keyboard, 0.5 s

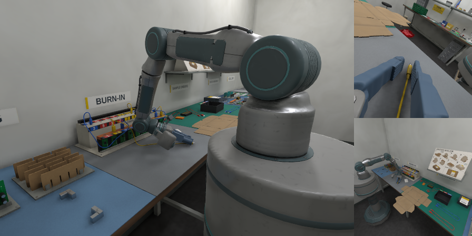R 62 357 869, 92 39 4, 9 -9 -99, 22. Base. Camera 1177, 0 27 96, 100 0 0

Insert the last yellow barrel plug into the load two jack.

> x22
